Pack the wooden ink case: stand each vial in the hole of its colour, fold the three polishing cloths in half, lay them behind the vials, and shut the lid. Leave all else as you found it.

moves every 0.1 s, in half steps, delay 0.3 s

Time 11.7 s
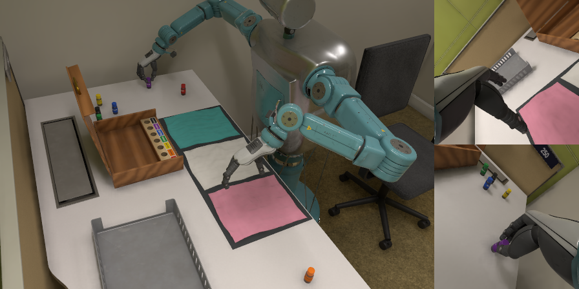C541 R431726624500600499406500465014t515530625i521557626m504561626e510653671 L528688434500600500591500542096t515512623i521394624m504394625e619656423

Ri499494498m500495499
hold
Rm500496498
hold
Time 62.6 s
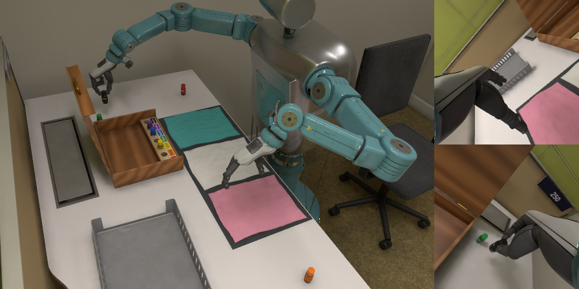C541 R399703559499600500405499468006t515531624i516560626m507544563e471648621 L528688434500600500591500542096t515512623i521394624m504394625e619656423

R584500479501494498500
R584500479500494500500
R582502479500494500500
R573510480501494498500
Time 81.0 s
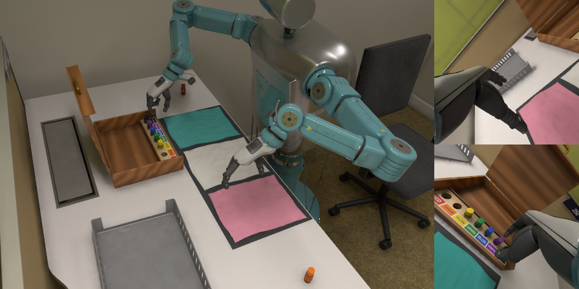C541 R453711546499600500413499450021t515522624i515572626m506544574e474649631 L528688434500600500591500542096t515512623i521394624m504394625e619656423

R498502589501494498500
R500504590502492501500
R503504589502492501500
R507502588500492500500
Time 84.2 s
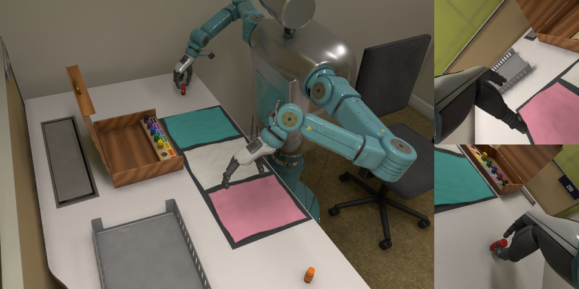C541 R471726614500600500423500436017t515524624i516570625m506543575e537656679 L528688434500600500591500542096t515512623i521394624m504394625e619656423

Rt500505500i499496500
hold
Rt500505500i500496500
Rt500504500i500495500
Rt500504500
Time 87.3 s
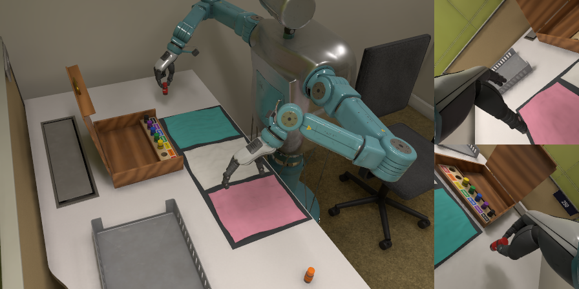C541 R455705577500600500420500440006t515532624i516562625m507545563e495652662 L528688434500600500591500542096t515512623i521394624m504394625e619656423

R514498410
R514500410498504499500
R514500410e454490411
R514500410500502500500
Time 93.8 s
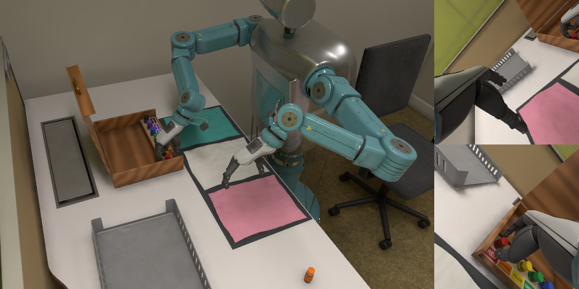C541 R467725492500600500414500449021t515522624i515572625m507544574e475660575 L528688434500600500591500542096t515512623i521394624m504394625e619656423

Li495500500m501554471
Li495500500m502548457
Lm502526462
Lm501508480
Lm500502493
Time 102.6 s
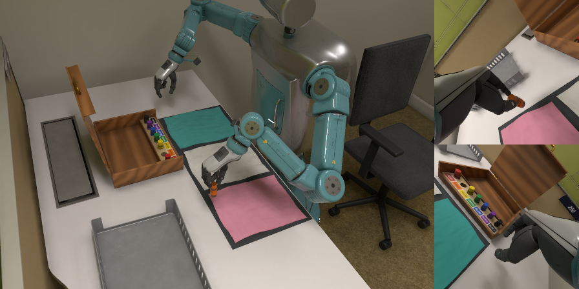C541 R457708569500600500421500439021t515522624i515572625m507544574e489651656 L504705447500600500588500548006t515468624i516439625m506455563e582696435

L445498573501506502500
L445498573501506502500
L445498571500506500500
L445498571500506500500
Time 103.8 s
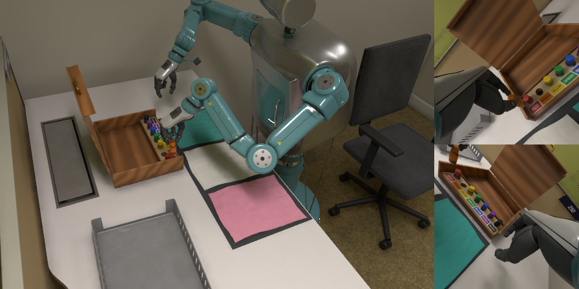C541 R457708569500600500420500439021t515522624i515572625m507544574e489651656 L470704491501600500593499537006t516468624i516439625m506455563e543693459

L487544517
L494544505
L499538502
L502528499
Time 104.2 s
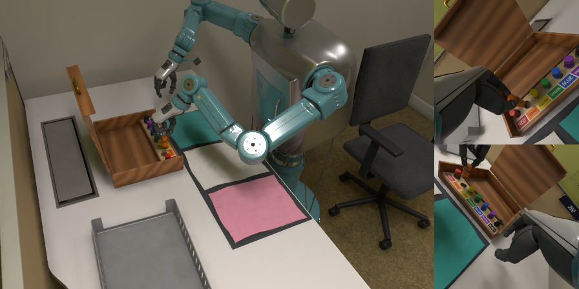C541 R457708569500600500421500439021t515522624i515572625m507544574e489652656 L463709501501600500594499535006t516468624i516439625m506455563e536685461

L501518498
L500510500
hold
hold
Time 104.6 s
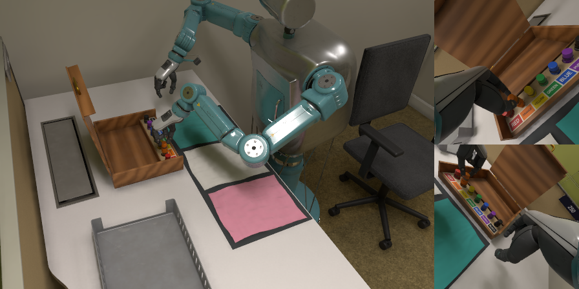C541 R457708569500600500421500439021t515522624i515572625m507544574e489652656 L463717501500600501594499535006t516468624i516439625m506455563e537688462

L500506500
L500508500
L502512501
L502514501
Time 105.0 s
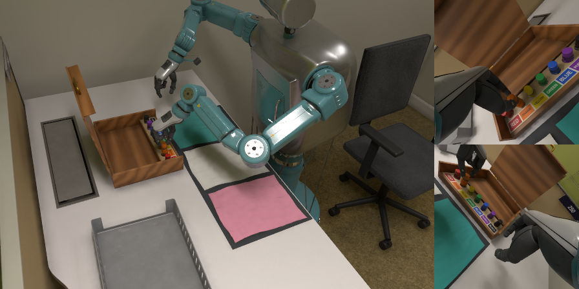C541 R457708569500600500421500439021t515522624i515572625m507544574e489652656 L462717501500600501594500535005t516467624i515439625m506455563e538689462

L500500500500500500500
Lt501491498
hold
hold
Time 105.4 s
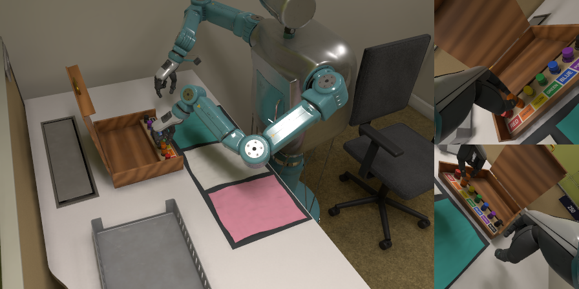C541 R457708569500600500421500439021t515522624i515572625m507544574e489652656 L462717501500600501594500535005t516466623i515438626m506455563e538689462

hold
hold
L502502501
L504502501498500499500
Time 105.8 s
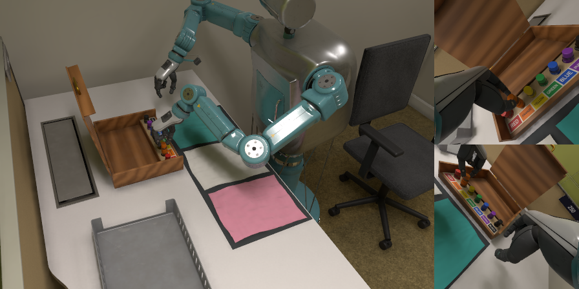C541 R457708569500600500421500439021t515522624i515572625m507544574e489652656 L462717501500600501594500535005t516467624i515438625m506455562e538689462

L502502499498500501500
L502502501
L502502501499500502500
L502500501499500504500
hold
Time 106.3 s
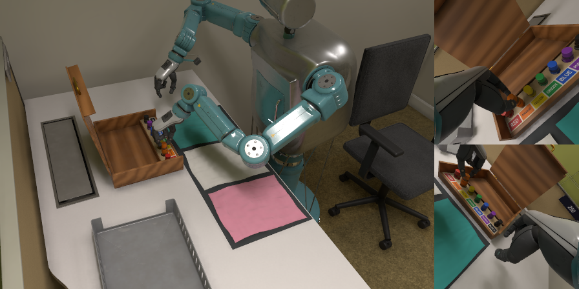C541 R457708569500600500421500439021t515522624i515572625m507544574e489652656 L463717501499600500594501535005t516467624i515438625m506455562e538689462

L500502500499500502500
L500500500499500504500
L502500499
L502500499499500502500
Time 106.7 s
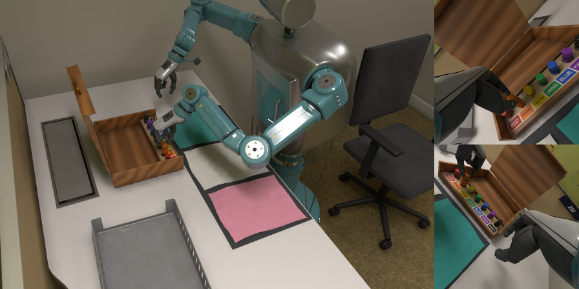C541 R457708569500600500421500439021t515522624i515572625m507544574e489652656 L463717501497600499594503535006t516467624i515438625m506455562e538690461

L502500501499500502500
L499500502499500504500
L500500500
L502502501499500502500
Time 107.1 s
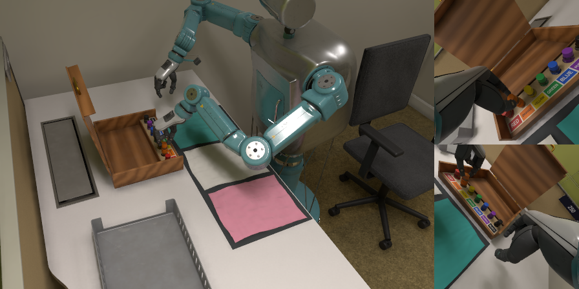C541 R457708569500600500421500439021t515522624i515572625m507544574e489652656 L463717501495600499594505535006t516467624i515439625m507455562e539690461

L502502501499500504500
hold
L500506500
L500510500
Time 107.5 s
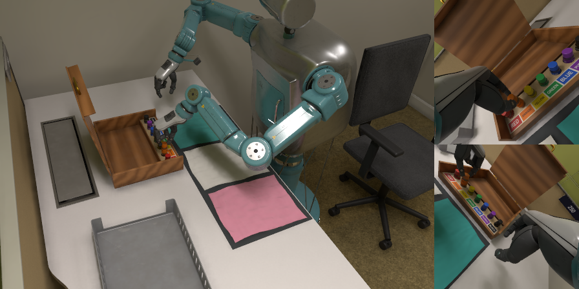C541 R457708569500600500421500439021t515522624i515572625m507544574e489652656 L463717501493600498594507535006t516467624i515439625m507455562e539690461

L500500500
hold
hold
hold
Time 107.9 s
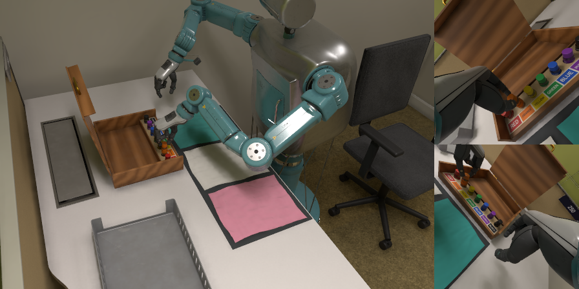C541 R457708569500600500421500439021t515522624i515572625m507544574e489652656 L463717501492600498593509535005t516467624i515438625m507455562e540691460

hold
hold
hold
L498498499
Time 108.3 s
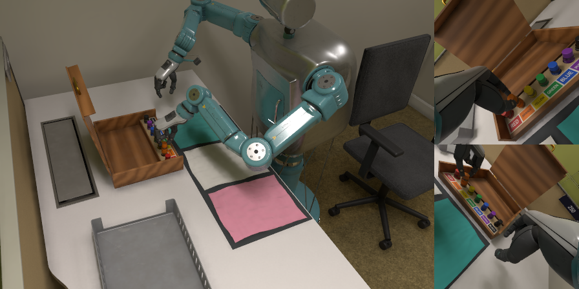C541 R457708569500600500421500439021t515522624i515572625m507544574e489652656 L463717501492600498593508535006t516467624i515439625m507455562e540691460

hold
hold
L498500499
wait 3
L500502500
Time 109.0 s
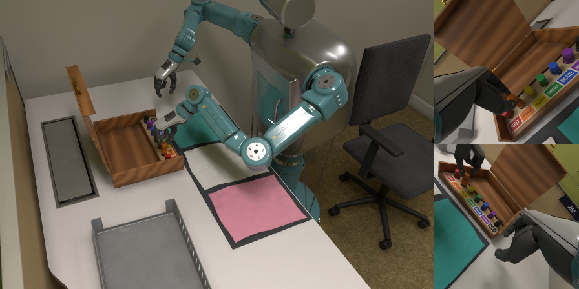C541 R457708569500600500421500439021t515522624i515572625m507544574e489652656 L463717501492600498593508535006t516468624i515439625m507455562e540691460

L500506500
L500508500
L500508500
L500508500
L500510500
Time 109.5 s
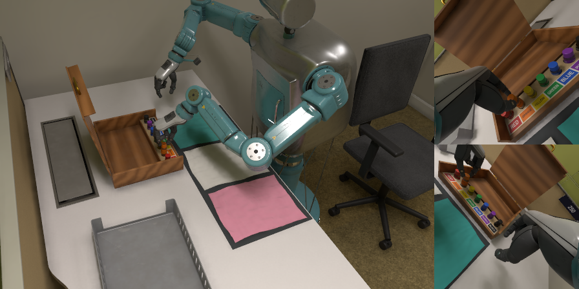C541 R457708569500600500421500439021t515522624i515572625m507544574e489652656 L463717501492600498594508534006t516468624i515439625m507455562e540691461

L500510500
L500510500
L500508500
L500508500
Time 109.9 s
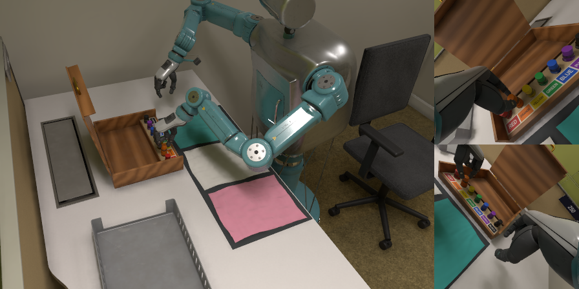C541 R457708569500600500421500439021t515522624i515572625m507544574e489652656 L463719501492600498594508534006t516468624i515439625m507455562e540692461

L500508500
L500510500
L500510500
L500508500
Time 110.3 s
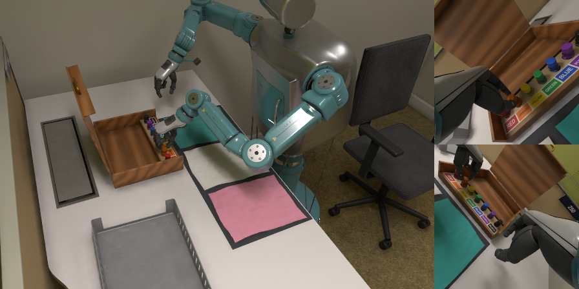C541 R457708569500600500421500439021t515522624i515572625m507544574e489652656 L463721501492600498593508535006t516468624i515439625m507455562e541692461

L500508500
L500500500
hold
hold
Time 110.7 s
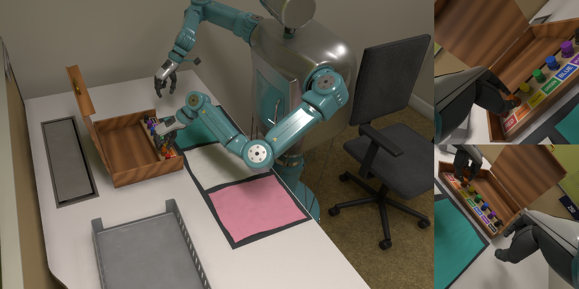C541 R457708569500600500421500439021t515522624i515572625m507544574e489652656 L463722501492600498593509535006t516467624i515439625m507455562e541693461

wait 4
Lt501495499i501505499
Lt500501500i500499500
Lt500501500
Lt500502500i500499500
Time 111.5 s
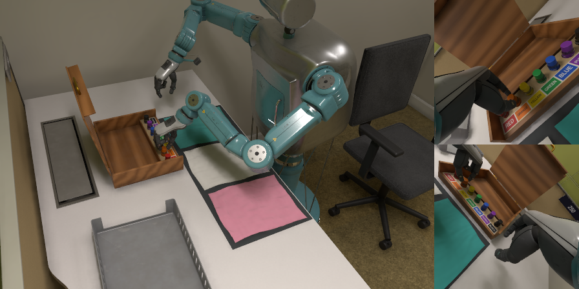C541 R457708569500600500421500439021t515522624i515572625m507544574e489652656 L463722501492600498593508535006t516468624i516438626m507455562e541693461

Lt500502500i500498500
Lt500504500i500496500
Lt500508500i500491500m500501505
Li500493500m500501506
Lt500505500m500500507
Lm500500506
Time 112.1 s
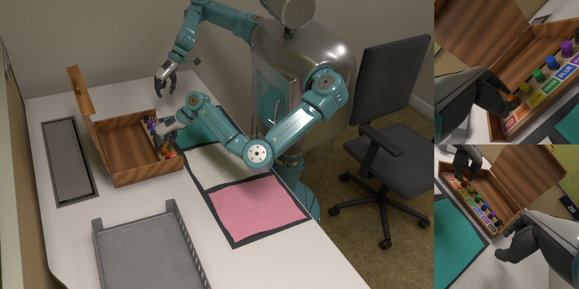C541 R457708569500600500421500439021t515522624i515572625m507544574e489652656 L463722501492600498594508534011t515471624i515435626m506455562e541693461

Lm500500505
hold
Lm500500502
hold
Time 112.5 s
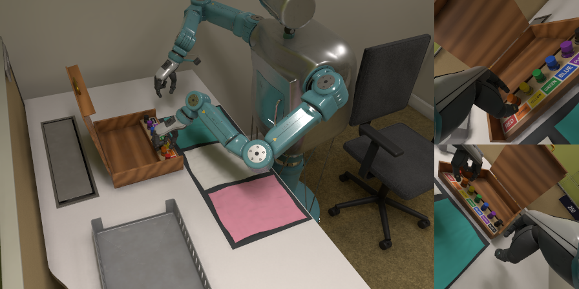C541 R457708569500600500421500439021t515522624i515572625m507544574e489652656 L463722501492600498593508535021t515478624i515428626m507456570e541693461

hold
R507504492 L500486500
R512508481 L502468501
R519512470 L504452501
R526514464 L512448502
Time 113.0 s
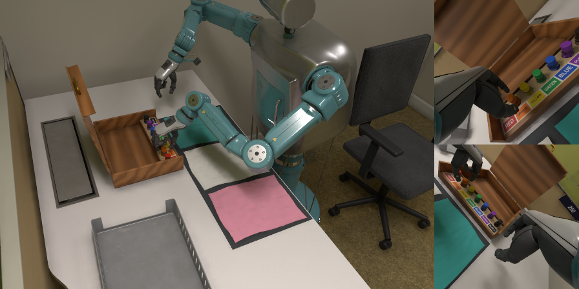C541 R457708569500600500420500439021t515522624i515572625m507544574e489652656 L463722501492600498593508535021t515478624i515428626m507456574e541693461

R530518457500502500500 L534456504
R532520455498504499500 L559472505
R539520455498506499500 L575492508
R540520456498506499500 L577504509e527516479
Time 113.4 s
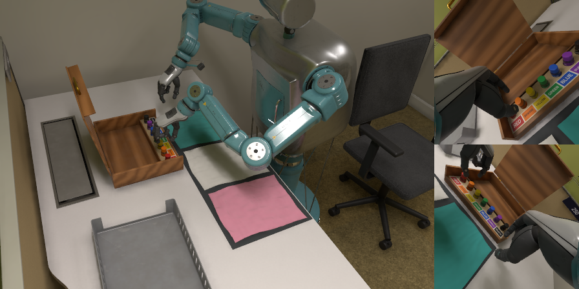C541 R462711562500600500420500440021t515522624i515572625m507544574e485652651 L465712502492600498593508534021t515478624i515428626m507456574e539690461

R540518458496508499500 L575516508503500497500
R539518462496510499500 L572524505
R537516467496510499500 L561528504506498495500
R532514470496508499500e483514453 L551530503506498495500
